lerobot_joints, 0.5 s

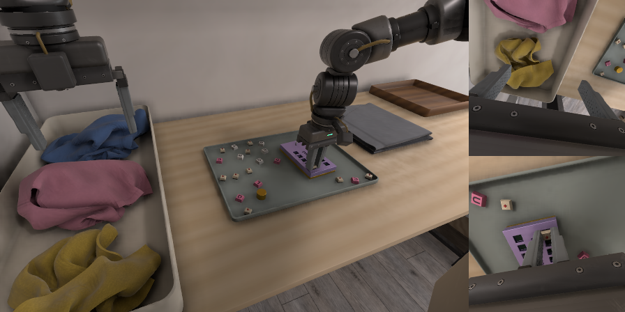R joints 103 73 -123 117 -70 -6 154, 380 -480 40, 0 0 -100, 38 92 0, 14. L joints 120 -11 -116 70 -70 39 150, 550 -35 252, 0 0 -100, -36 -93 0, 110. Torso joints 690. Camera 192 21 423, 56 -58 -59, -71 -70 1
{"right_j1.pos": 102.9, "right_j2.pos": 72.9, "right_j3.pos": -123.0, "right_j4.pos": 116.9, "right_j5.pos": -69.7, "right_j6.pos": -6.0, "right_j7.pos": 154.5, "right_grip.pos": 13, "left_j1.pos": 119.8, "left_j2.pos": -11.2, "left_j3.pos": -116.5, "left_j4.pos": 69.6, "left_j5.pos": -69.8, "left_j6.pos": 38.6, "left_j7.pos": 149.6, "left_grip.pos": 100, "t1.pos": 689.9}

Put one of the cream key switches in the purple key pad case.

{"right_j1.pos": 102.8, "right_j2.pos": 72.9, "right_j3.pos": -123.0, "right_j4.pos": 116.8, "right_j5.pos": -69.6, "right_j6.pos": -6.1, "right_j7.pos": 154.3, "right_grip.pos": 27, "left_j1.pos": 119.8, "left_j2.pos": -11.2, "left_j3.pos": -116.5, "left_j4.pos": 69.6, "left_j5.pos": -69.8, "left_j6.pos": 38.6, "left_j7.pos": 149.5, "left_grip.pos": 100, "t1.pos": 689.8}
